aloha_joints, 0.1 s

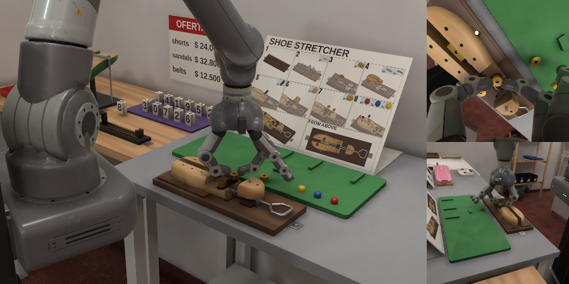R joints -38 19 -35 130 8 42 4, 452 43 51, -1 0 -100, 90 -44 -1, 14, tips 0 -21 158, 30 114 165, 0 17 159, -30 113 166. Torso joints 745. Camera -159 -745 547, 53 75 -39, 82 -57 1
[-0.662, 0.331, -0.607, 2.273, 0.141, 0.726, 0.077, 0.09, 0.000, -0.021, 0.158, 0.030, 0.114, 0.165, 0.000, 0.017, 0.159, -0.030, 0.113, 0.166, 0.745]

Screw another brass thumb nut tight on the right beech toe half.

[-0.770, 0.361, -0.732, 2.273, 0.217, 0.743, 0.436, 0.00, 0.000, -0.018, 0.156, 0.030, 0.109, 0.169, 0.000, 0.013, 0.158, -0.030, 0.112, 0.167, 0.745]
